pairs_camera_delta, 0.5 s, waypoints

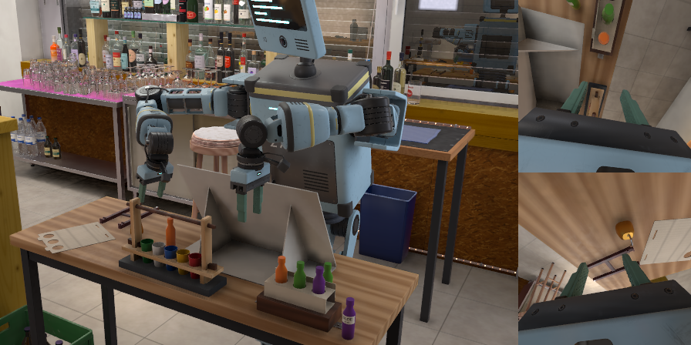R -361 77 1930, -24 82 52, -73 20 -65, 62. L -23 100 1446, -2 96 29, -52 24 -82, 60. Base. Camera 791, 1 -95 -31

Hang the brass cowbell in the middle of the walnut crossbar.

R: position x=-1 y=+4 z=+4 rotation rx=+0.2 ry=+0.1 rz=+0.1 | L: position x=+0 y=+0 z=+0 rotation rx=+0.4 ry=+0.0 rz=+0.0 | base forward=+3 left=-1 turn_left=+0.0
